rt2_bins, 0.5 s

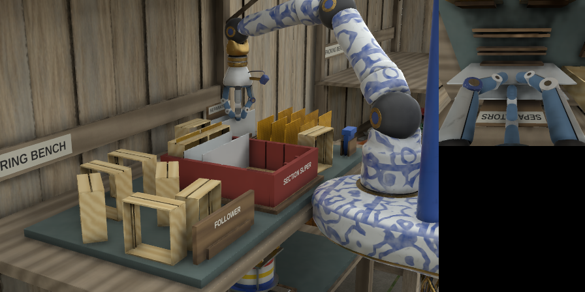R 581 -198 975, 0 -1 -100, 51 86 -1, 17, tips 0 -16 147, 14 8 147, -14 9 147. Base. Camera -281 1339 1373, 50 -82 -27, -86 -51 -1

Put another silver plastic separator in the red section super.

0 128 128 126 128 128 128 255 128 134 128 122 125 128 132 126 128 128 128 128
